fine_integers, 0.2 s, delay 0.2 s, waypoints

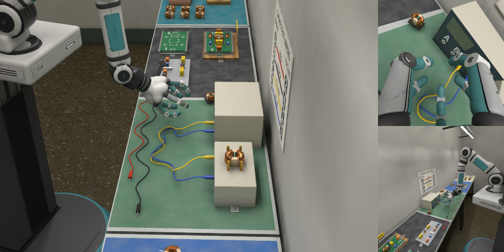R 559 175 99, 62 48 -62, 43 -87 -24, 56, tips 0 -36 146, 35 -11 147, 21 29 147, -21 30 146, -34 -11 146. Base. Camera 1148 -1272 1037, -30 78 -55, 94 35 -1
55879,17491,9893,-24740,-4343,-10813,5627,0,-3557,14637,3470,-1094,14659,2130,2947,14660,-2137,2955,14628,-3435,-1123,14637,0,0,0

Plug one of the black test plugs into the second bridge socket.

48579,21797,8725,-22135,-10446,-7919,5701,0,-3554,14642,3520,-1121,14687,2153,3020,14651,-2131,2949,14621,-3498,-1111,14655,5,-1,3
